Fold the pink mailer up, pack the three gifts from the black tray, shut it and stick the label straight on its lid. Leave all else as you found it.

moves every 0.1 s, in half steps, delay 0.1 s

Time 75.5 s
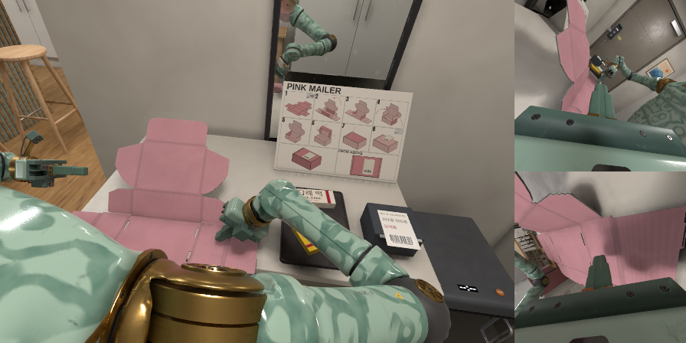C540 R481644356439579510579562493000e560600292 L395617380600504500503437422000e339633313

R454490509500500466540 L481530383443490528500e426472387
R443500511501502461540 L485540388447492516500e448474388
R435500512501504458535 L489550393449494502500e475480388
R429500513502506457500e411498613 L489566396452494495500
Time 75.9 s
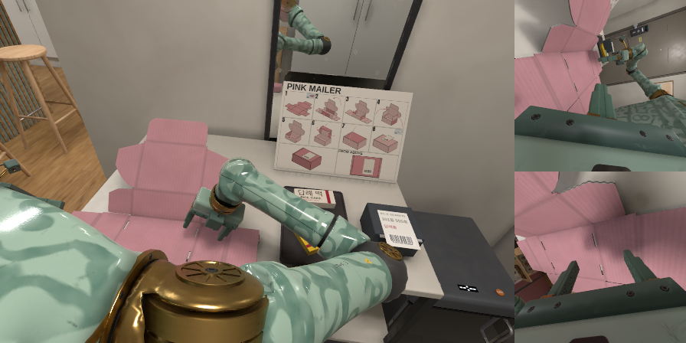C540 R471642358462592511592539493090e552600309 L392624356598521503520413455000e324628288

R428500514503504458500 L490576401455494494500
R431502514504504461500 L491580417456494495500
R436502513502504467500 L493580438460494493500
R449502510500502476500 L498582459472490487500
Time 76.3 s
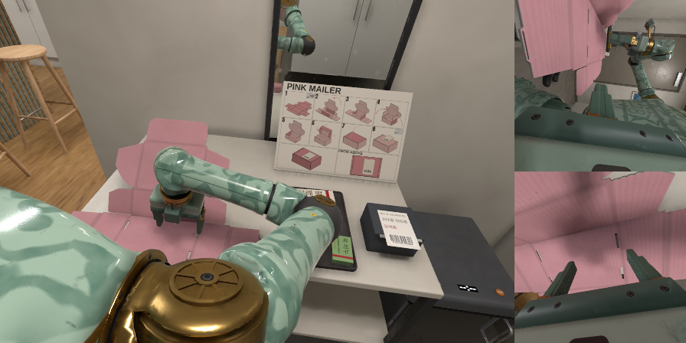C540 R456642361491599514599510491090e532598332 L390640337598517502518402487000e324625266

R463506507499502484500 L504582474484486481500e553524464
R475526507500502493500 L512570484491486481500
R485544504 L518554489495488484500
R493544503 L535530493497490488500
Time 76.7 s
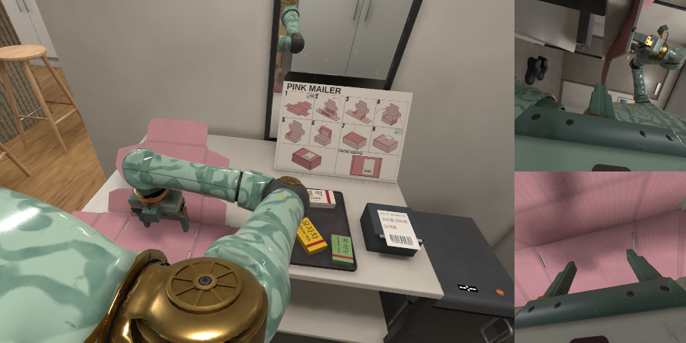C540 R448646363502599514599499489090e518594340 L391656332599505510505400499000e333628259

R497532500 L555508493499494492500
R501520498e500522490 L573496491501496496500
R501514498 L583494491501496496500
R501512498 L580496492e559516483
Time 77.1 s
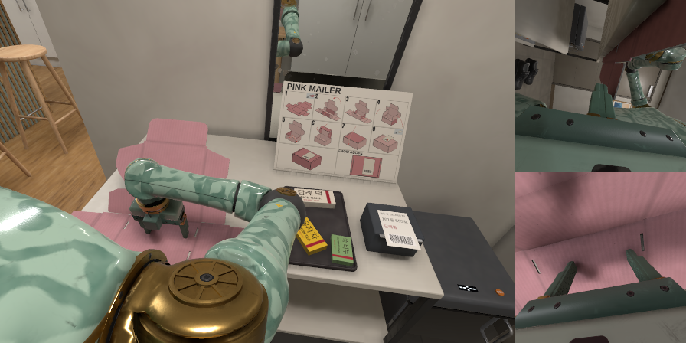C540 R448651363502599514599500489090e517600338 L404658331599498515498400500000e343632256

L566496494501498498500
L537498497
hold
L500500500
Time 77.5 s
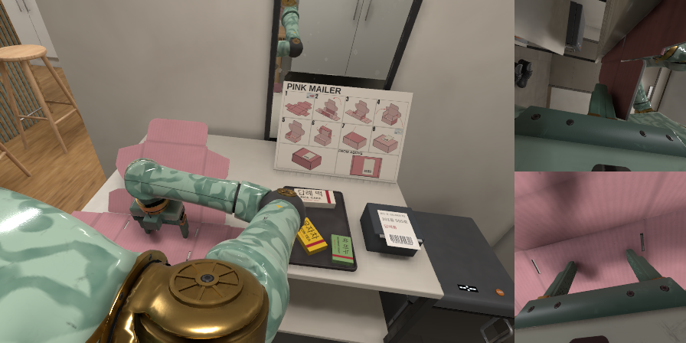C540 R448651363502599514599500489090e517600338 L415657329599497516497400499000e353634253

hold
L500496500
L497482493499500502500
L497466488499498504500
L497462490498500506500
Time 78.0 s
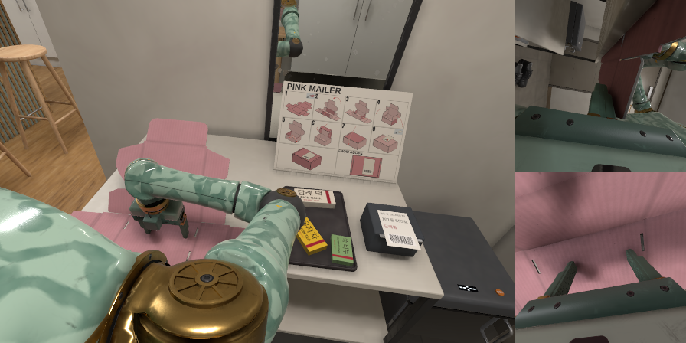C540 R448651363501599514599500489090e517600338 L415656329599497516498400499000e352634252

L500464497499502509500
L500466503500502510500
L501466506499502512500
L502464511497504515500e479500515
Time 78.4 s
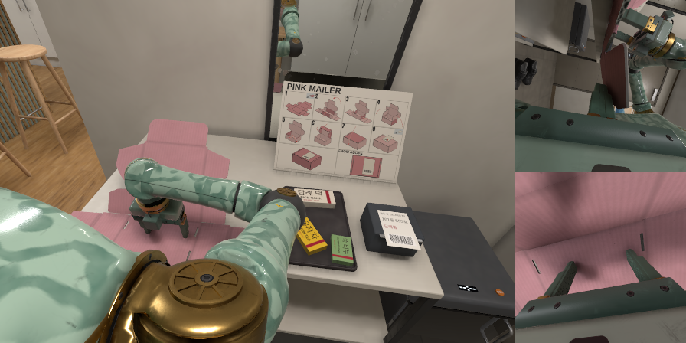C540 R448651363501599514599500490090e517600338 L415649328599505516505400501000e348631250

L503462517497504518500
L505464524499504522500
L506466529498504523500
L507472532498504523500
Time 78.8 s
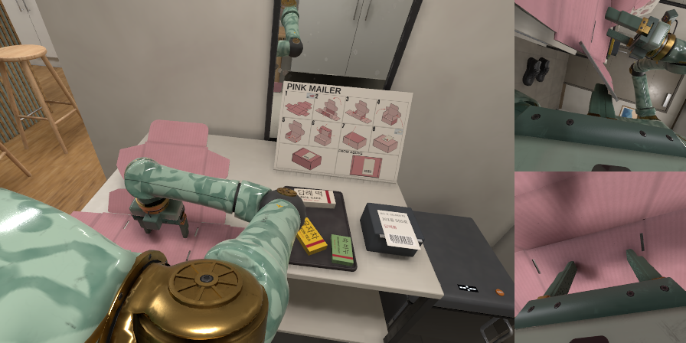C540 R448651363502599514599500490090e517600338 L415642331597519512519402503000e343631254

L508478533499502522500
L509482539498502523500
L513486544497504525500
L514494552498504530500e484508617
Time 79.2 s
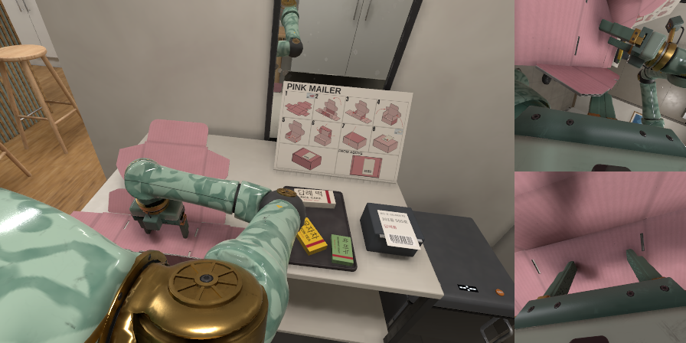C540 R448651363502599514599500490090e517600338 L417637338592537509537407504000e335633270

L514504559499504536500e494502627
L511510557498504530500e501498607
L508516547499502519500
L505518534499502512500
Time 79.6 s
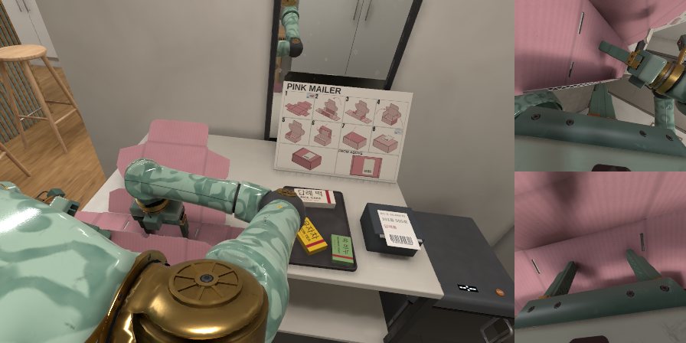C540 R447651363501599514599500489090e517600338 L420637349582557505557418504000e333634294

L506518526500502507500
R501512498 L505520521
L504520518502500501500
hold
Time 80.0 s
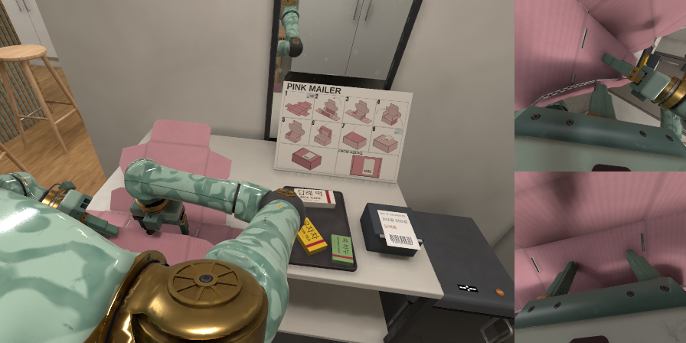C540 R448651364502599515599500489090e517600338 L421640354579562504561421503000e334634301

hold
hold
L502508504
L500498490500500497500
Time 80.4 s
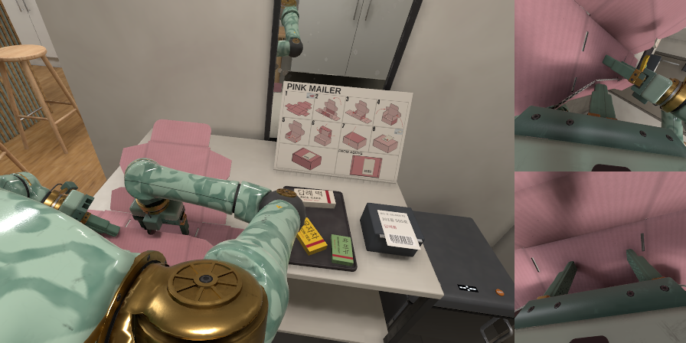C540 R448651364502599515599500489090e517600338 L421641355579562504562421503000e335634302

L496486472500500493500
L490480453500500490500e484500447
L486480441501500486500e483500428
L486492441502500484500e487498416
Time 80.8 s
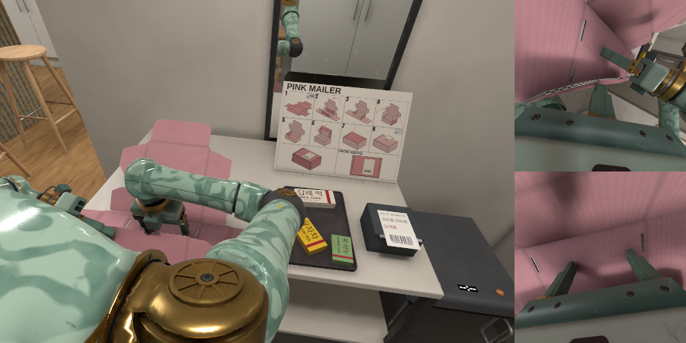C540 R448651364502599514599500489090e517600338 L420638350581558504558419503000e332633296

L487506443500500483500e494496406
L486512448500500480500e503492401
L484512454496500478516e501486410
L473510463470496483500e478474449
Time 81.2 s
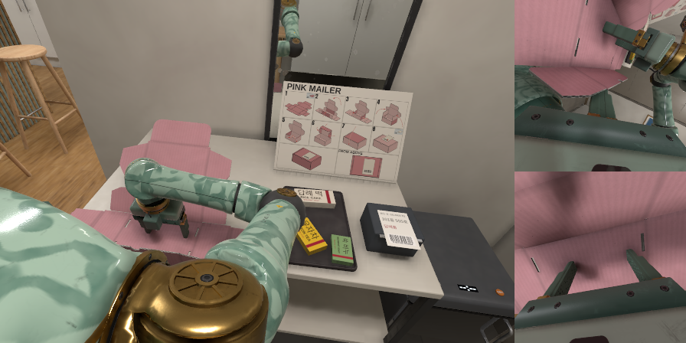C540 R448651364502599514599500489090e517600338 L417638338588547505547412502000e331633277

L460506471443494491500e450462491
L451504479423492494500e434454519
L452504488416490496500e436454530
L462506497420490501500e447460538
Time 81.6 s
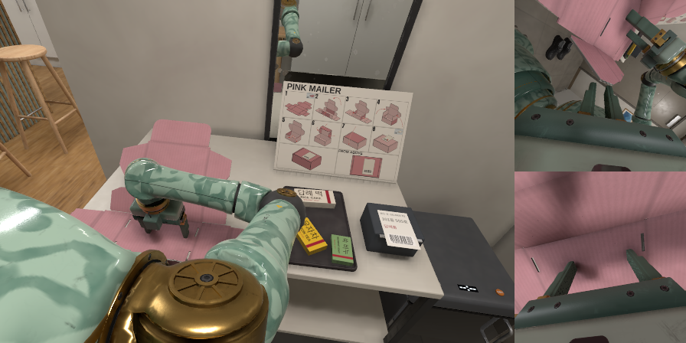C540 R448651364502599514599500489090e517600338 L409639331592538494538415536016e322625272

L473508503426490506500e458464544
L478512506433490508500e469470547
L481516509440492508500e477478542
L486514509450494508500e484484535
